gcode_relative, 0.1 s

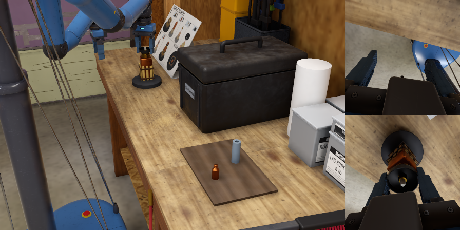R 460 256 163, 0 1 -100, 78 -63 0, 54. L 279 421 122, 1 1 -100, 0 -100 -1, 94. Base. Camera -49 -1381 728, 32 82 -47, 93 -37 -1

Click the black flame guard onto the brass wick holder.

T1 G91 G1 X-0.1 Y-0.2 Z6.0 A0.0 B0.0 C0.0 S43.2
